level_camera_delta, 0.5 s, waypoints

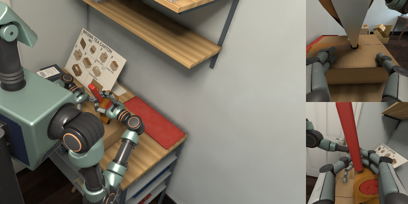R -108 873 951, -75 4 66, 62 -31 72, 16, tips 0 -17 145, 12 14 146, -12 17 146. L -136 1059 1034, 75 28 -60, -64 8 -76, 99, tips 0 57 146, 12 -58 147, -12 -59 146. Base. Camera 1178, 11 67 74, 99 -16 0

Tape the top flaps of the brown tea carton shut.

R437498418496498504485t500530484i500480491m500467482 L500508500502499500503t500503500i500500500m500501500 B500500500
